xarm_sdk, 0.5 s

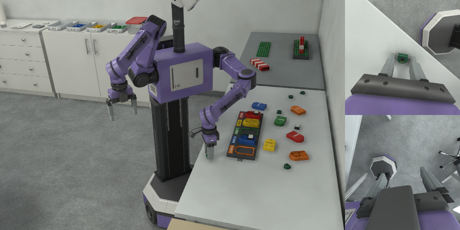R 373 -444 1068, 0 0 -100, 0 -100 0, 94. L 489 -84 803, 0 0 -100, -96 29 0, 40. Base. Camera 1660 -810 1778, -79 37 -48, 45 89 -5
right.set_servo_cartesian([372.6, -444.4, 1068.3, 180.0, 0.0, 0.1])
right.set_gripper_position(850)
left.set_servo_cartesian([488.6, -84.2, 803.0, 179.8, 0.2, -106.7])
left.set_gripper_position(360)
base.move(0.0, 0.0, 0.0)

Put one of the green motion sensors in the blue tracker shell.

right.set_servo_cartesian([372.4, -444.6, 1068.3, 180.0, 0.0, 0.1])
left.set_servo_cartesian([488.6, -84.3, 814.5, 179.9, 0.2, -106.3])
left.set_gripper_position(0)
base.move(0.2, 0.0, 0.0)
